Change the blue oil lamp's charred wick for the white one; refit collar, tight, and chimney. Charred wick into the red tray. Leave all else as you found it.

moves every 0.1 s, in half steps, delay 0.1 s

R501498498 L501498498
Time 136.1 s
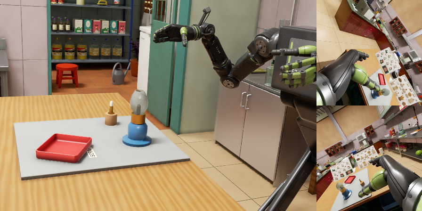C517 R513543625473533410405475519096t515488623i521606624m504606625r487607622l472604602e590591695 L580537493402517508504477597096t515512623i521394624m504394625r487393622l472396602e682550469

B504500500
B513499499
B525499497
L492504494 B537499496
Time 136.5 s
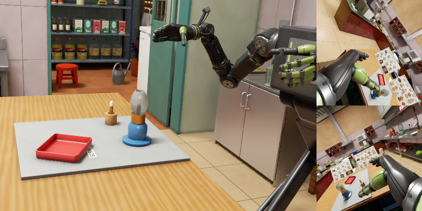C517 R510542624472533410405474520096t515488623i521606624m504606625r487607622l472604602e585591692 L576537491402516508504477597096t515512623i521394624m504394625r487393622l472396602e677550466

B546498496
R493502495 B553497496
B557497495
B558497494
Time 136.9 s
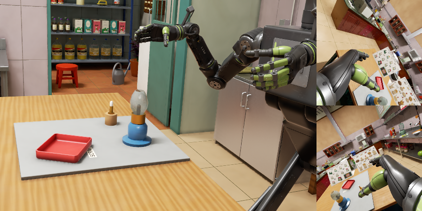C517 R490543613471533410406475521096t515488623i521606624m504606625r487607622l472604602e568591681 L554538479402517510506477597096t515512623i521394624m504394625r487393622l472396602e656550453

B555498495
B550498496
B542498496
B532498496
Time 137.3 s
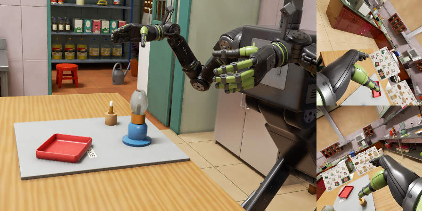C517 R470543603470534411406475522096t515488623i521606624m504606625r487607622l472604602e550591670 L533538468402517511507477597096t515512623i521394624m504394625r487393622l472396602e635550441

B521499498
B509500499
hold
hold
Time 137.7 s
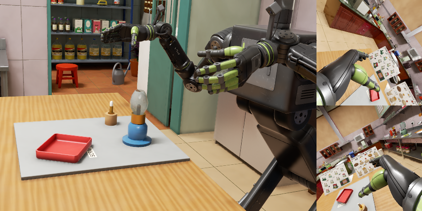C517 R466543601469533411406475523096t515488623i521606624m504606625r487607622l472604602e546591668 L528537466402517512508477597096t515512623i521394624m504394625r487393622l472396602e629550438

hold
hold
hold
hold
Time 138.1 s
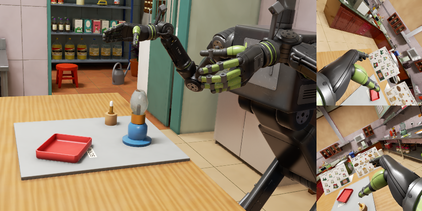C517 R466543601469533411406475523096t515488623i521606624m504606625r487607622l472604602e546591668 L528537466402517512508477597096t515512623i521394624m504394625r487393622l472396602e629550439

hold
hold
hold
Rr500499500
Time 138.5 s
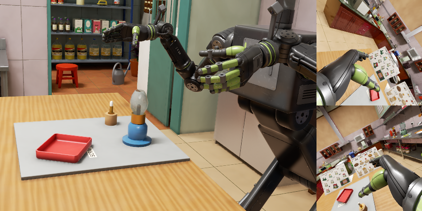C517 R466543601469533411406475523096t515488623i521606624m504606625r487607622l472604602e546591668 L528537466402517512508477597096t515512623i521394624m504394625r487393622l472396602e629550439

Ri501500500m501500500r500482501l500495503
Ri502500500r501452490l503467506
Ri502500500m502500500r502438461l507440489
Rr502458450l507444460
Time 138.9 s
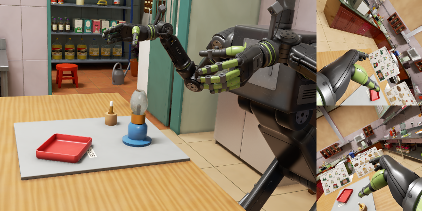C517 R466543601469533411406475523096t515488623i523605624m505606625r488556609l476567607e546591668 L528537466402517512508477597096t515512623i521394624m504394625r487393622l472396602e629550439

Rr501484462l502472455
Rr501498481l501495473
Rl501500492
Rr500500496l501500498
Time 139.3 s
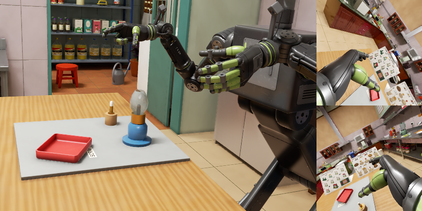C517 R466543601469533411406475523096t515488623i523606624m506606625r490540568l479538563e546591668 L528537466402517512508477597096t515512623i521394624m504394625r487393622l472396602e629550439

Rr500500498l501500498 Lr500501500
Li501500500m501500500r500518501l500505503
Rl500500498 Li502500500r501547490l503533506
Li502500500m502500500r502562461l507560489
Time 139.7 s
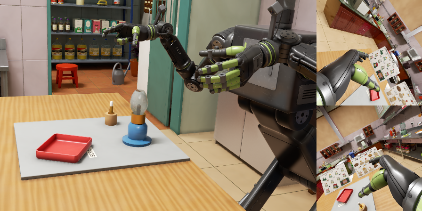C517 R466543601469533411406475523096t515488623i523606624m506606625r490540566l479538561e546591668 L528537466402517512508477597096t515512623i522395624m505394625r488416621l473407607e629550439

Lr502543450l507556460
Rl500501499 Lr501516458l502528455
Lr501502481l501505473
Ll501499492
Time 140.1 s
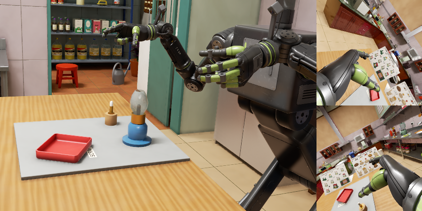C517 R466543601469533411406475523096t515488623i523606624m506606625r490540566l479539560e546591668 L528537466402517512508477597096t515512623i523394624m506394625r490460568l478461564e629550439

R501498496t500504501i500494501m500495500 L500500500t500496501i500506501m500505500r500500498l501500495
R506504483503498497500t500512501i500485501m500488500 L498504510509504499500t500488501i500515501m500512500r500500499
R511510464506496496500m500488500 L499510521520506499500t500488501m500512500
R518516440509494493500t500508500i501496500m500489500 L497514531527510497500i501504500m500510500
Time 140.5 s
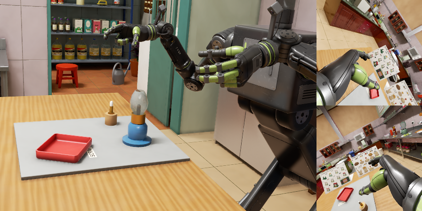C517 R468544597471536411405476521081t515498624i523592625m506596625r490540566l479539560e545590668 L528538468402516515510470595081t515502624i523408626m506404625r490460566l479461560e628551439

R523520421512490490500t500505500i501498500m500495500 L494518538531512497500t500495500i501502500
R526524412515488488500t500505501i500497500m500499500 L494520540535512498500t500493501i500504500r500500499
R528526408516490487500t500512501i499492500m500497500r500501498l500500498 L494520540536512496500t500498500i500502500r500500499
R528524406514490486500t500504500i500499500m500498500r500501500l501500500 L495518541534514495500r500499500
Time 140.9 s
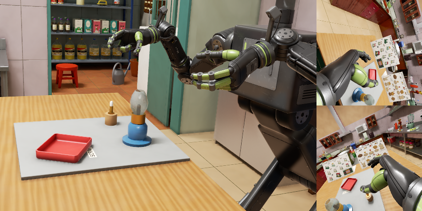C517 R473550579482547414402483511069t515506625i523588625m506591625r490540566l479539559e534581671 L527543478405513527517447583070t515495625i524411625m506409625r490460566l479461559e625553439

R529524410513490488500t500498499i500502500m500499500 L496520539533512497500r500500501
R522520434512492490500r500500501l500500501 L498514529526510499500
R513510458508494495500e462418505 L499508519515506499500
R509506469504496495500 L501504513511504498500
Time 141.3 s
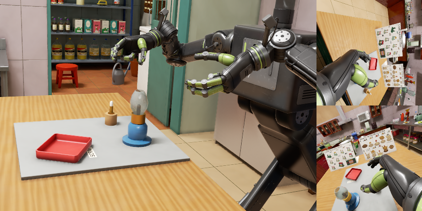C517 R478555564491555417401490504071t515504624i523590626m506590625r490541566l479539560e521562672 L526546485407508536521432570072t515497624i524410626m506409625r490460566l479461559e624555439

R511506470504496495500e473436498 L501504515511504498500
R510506472504496495500e473462488 L500504513511504500500
R509508471504496495500e470508472 L500506513511504500500
R515518452507494492500e450568434 L499508521518506498500
